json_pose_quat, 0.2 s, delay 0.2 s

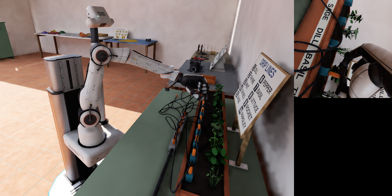R 526 511 980, 87 -21 -45, 24 97 1, 0, tips 26 59 153, 34 76 158, 9 64 89, -14 61 79, -31 60 72. Base. Camera 882 -432 1420, -60 68 -43, 74 67 3
{"arm": {"position": [0.526, 0.511, 0.980], "rotation": [0.521, 0.107, 0.845, -0.060], "gripper": 0.000, "thumb": [0.026, 0.059, 0.153], "index": [0.034, 0.076, 0.158], "middle": [0.009, 0.064, 0.089], "ring": [-0.014, 0.061, 0.079], "little": [-0.031, 0.060, 0.072]}, "base": [0.000, 0.000, 0.000]}

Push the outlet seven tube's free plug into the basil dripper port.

{"arm": {"position": [0.521, 0.509, 0.969], "rotation": [0.518, 0.127, 0.843, -0.077], "thumb": [0.026, 0.071, 0.147], "index": [0.029, 0.062, 0.148], "middle": [0.009, 0.063, 0.090], "little": [-0.030, 0.059, 0.072]}}
